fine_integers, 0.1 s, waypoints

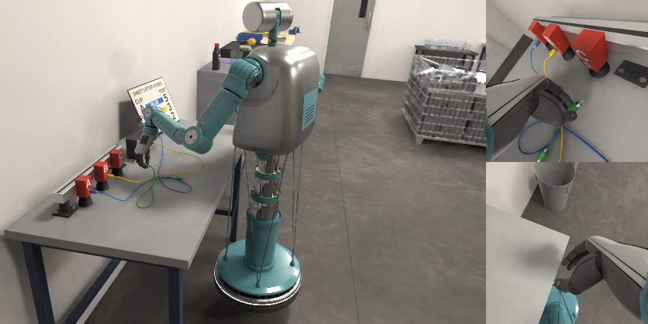R 297 -382 962, 16 62 -77, 6 -78 -62, 31, tips 15 24 124, 21 70 125, 4 69 125. L 429 365 877, 4 -25 -97, 11 -96 26, 8, tips 15 -36 124, 21 -60 125, 4 -56 125. Base. Camera -616 1549 1615, 40 -82 -42, -88 -46 6
29727,-38151,96190,-24591,-109,-2265,3077,1495,2386,12400,2094,6977,12532,442,6949,12491,42855,36544,87669,28790,1594,373,752,1497,-3562,12370,2083,-5984,12524,387,-5642,12475,0,0,0

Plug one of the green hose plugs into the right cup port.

29772,-38133,96236,-24600,-105,-2259,3063,1499,2473,12413,2093,6918,12537,444,6967,12477,39103,38943,88549,26052,2858,354,0,1714,-5407,11684,2022,-4680,12005,420,-5143,12240,-20,41,1
